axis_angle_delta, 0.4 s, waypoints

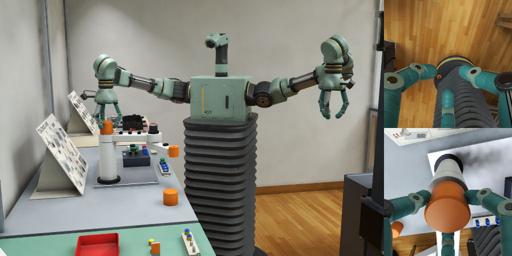R 546 -338 236, 2 -1 -100, -98 18 -2, 47, tips 0 -32 146, 27 15 146, -26 15 146. L 420 519 298, 0 -1 -100, 95 -31 0, 34, tips 0 25 147, 22 -13 147, -21 -12 147. Base. Camera 1975 530 522, -93 -33 -18, -33 94 -1

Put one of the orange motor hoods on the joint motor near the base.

right position: -0.1 0.0 -1.2; rotation: -0.20 0.95 0.24 0.2; gripper: 3.2; thumb: 0.0 2.2 -0.8; index: -2.5 -1.7 -1.3; middle: 2.4 -1.5 -1.2
left position: 0.0 0.0 0.0; gripper: 3.5; thumb: 0.0 0.1 0.1; index: 0.0 0.0 0.0; middle: 0.0 0.0 0.0
base: 0.0 0.0 0.0
